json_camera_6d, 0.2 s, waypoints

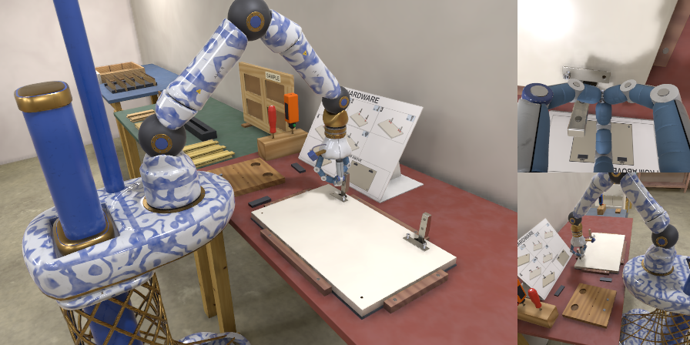R 223 30 1166, 7 90 43, -14 -42 90, 5, tips 0 -12 132, 8 4 133, -10 6 132. Base. Camera 610, -8 -90 -43
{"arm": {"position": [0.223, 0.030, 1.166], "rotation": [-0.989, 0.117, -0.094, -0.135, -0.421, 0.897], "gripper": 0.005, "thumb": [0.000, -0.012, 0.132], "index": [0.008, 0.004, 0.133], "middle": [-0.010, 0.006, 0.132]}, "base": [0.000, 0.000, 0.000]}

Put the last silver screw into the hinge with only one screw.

{"arm": {"position": [0.223, 0.030, 1.167], "rotation": [-0.988, 0.126, -0.088, -0.133, -0.420, 0.898], "gripper": 0.000, "thumb": [0.000, -0.011, 0.131], "index": [0.005, 0.003, 0.131], "middle": [-0.007, 0.004, 0.131]}, "base": [0.000, 0.000, 0.000]}
